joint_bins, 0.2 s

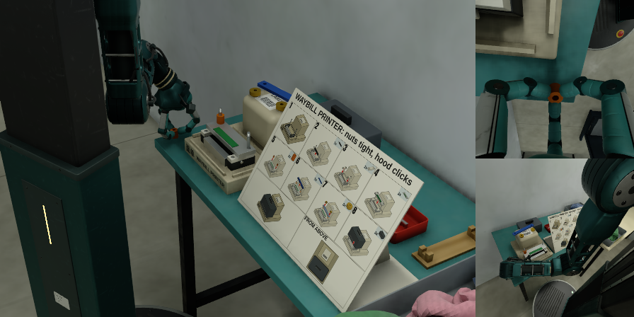R joints -36 -5 100 -40 -91 -96, 341 104 24, 0 0 -100, -66 76 0, 15, tips 0 -15 135, 14 8 135, -14 8 135. Torso joints 757. Base. Camera -841 -956 994, 68 49 -55, 59 -81 0

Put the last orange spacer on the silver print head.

137 124 157 127 112 110 0 128 128 128 128 128 128 128 128 128 128 128 128 128
